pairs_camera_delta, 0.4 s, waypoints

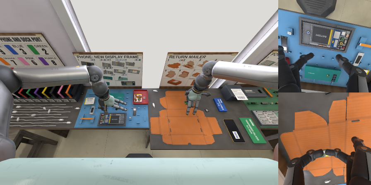R 351 76 764, 0 62 79, -4 79 -61, 3, tips 0 -12 129, 23 79 145, 0 9 131, -23 82 144. L -193 112 717, 1 59 81, -99 9 -5, 61, tips 0 40 145, 23 -103 129, 0 -38 147, -23 -103 129. Base. Head 0 54. Camera 719, 0 -59 -81

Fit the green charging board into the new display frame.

R: position x=-142 y=+31 z=-33 rotation rx=+1.0 ry=-0.8 rz=-0.5 grip=-3 thumb thumb_x=+0 thumb_y=+4 thumb_z=-2 index index_x=+0 index_y=+0 index_z=-1 middle middle_x=+0 middle_y=-6 middle_z=-4 ring ring_x=+0 ring_y=+0 ring_z=+0 | L: position x=+0 y=+0 z=+0 grip=+1 thumb thumb_x=+0 thumb_y=-1 thumb_z=+0 index index_x=+0 index_y=+0 index_z=+0 middle middle_x=+0 middle_y=-1 middle_z=+0 ring ring_x=+0 ring_y=+0 ring_z=+0 | base forward=+0 left=+0 turn_left=+0.0 | head pan=+0.2 tilt=+0.0
